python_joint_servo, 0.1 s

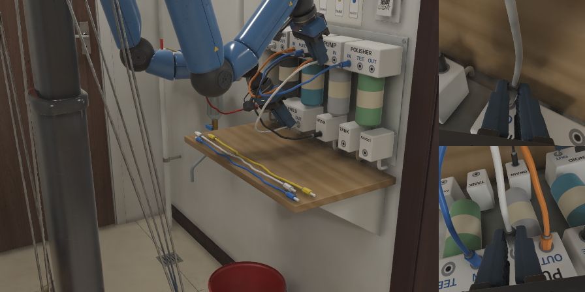R joints -11 11 121 -2 -102 12, 553 -132 311, 50 7 -87, 1 100 8, 13. L joints -18 7 81 10 -53 19, 571 22 85, 50 -31 -81, 2 94 -34, 13. Torso joints 805. Base. Camera -399 -1253 590, 46 82 -34, 87 -50 -2
right.servo_j([-0.188, 0.195, 2.106, -0.027, -1.776, 0.208])
right.gripper.move(0.013)
left.servo_j([-0.318, 0.130, 1.407, 0.174, -0.933, 0.330])
left.gripper.move(0.013)
torso.move(0.805)
base.move(0.000, 0.000, 0.000)

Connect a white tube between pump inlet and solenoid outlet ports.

right.servo_j([-0.187, 0.200, 2.096, -0.026, -1.773, 0.208])
right.gripper.move(0.000)
left.servo_j([-0.312, 0.174, 1.347, 0.167, -0.909, 0.329])
left.gripper.move(0.000)
